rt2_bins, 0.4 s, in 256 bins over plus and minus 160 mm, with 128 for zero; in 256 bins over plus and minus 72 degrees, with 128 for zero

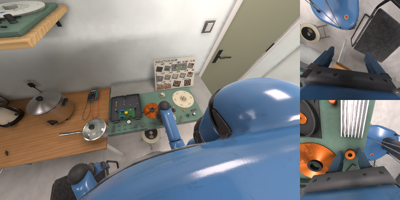R 356 -270 833, 0 0 -100, -100 3 0, 44. L 221 248 861, 0 0 -100, -20 98 0, 94. Base. Camera 94 -33 1620, 51 -26 -82, -45 -89 0

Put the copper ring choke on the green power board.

0 128 128 128 128 128 128 255 128 128 128 128 128 128 0 128 128 128
